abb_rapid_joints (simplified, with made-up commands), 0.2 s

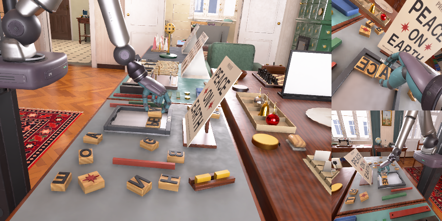R joints -11 42 -5 121 -6 -21 16, 509 68 63, 0 8 -100, 100 0 0, 47, tips 15 15 124, 24 77 125, 7 77 125, -10 42 56, -22 42 51. Torso joints 728. Base. Camera 579 -901 434, -3 93 -36, 100 5 5
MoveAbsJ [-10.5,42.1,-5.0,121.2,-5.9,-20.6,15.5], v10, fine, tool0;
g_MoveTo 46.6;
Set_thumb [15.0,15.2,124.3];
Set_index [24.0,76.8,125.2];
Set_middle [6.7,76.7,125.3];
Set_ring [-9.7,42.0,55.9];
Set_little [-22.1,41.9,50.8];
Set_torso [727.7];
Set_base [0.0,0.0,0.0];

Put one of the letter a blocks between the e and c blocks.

MoveAbsJ [-1.0,43.5,2.0,121.1,-13.1,-22.7,19.1], v200, fine, tool0;
g_MoveTo 31.8;
Set_thumb [16.1,27.3,123.1];
Set_index [23.6,71.9,125.0];
Set_middle [6.5,70.6,124.1];
Set_ring [-9.7,42.1,55.8];
Set_little [-21.8,41.9,50.7];
Set_base [-0.1,-0.2,0.0];
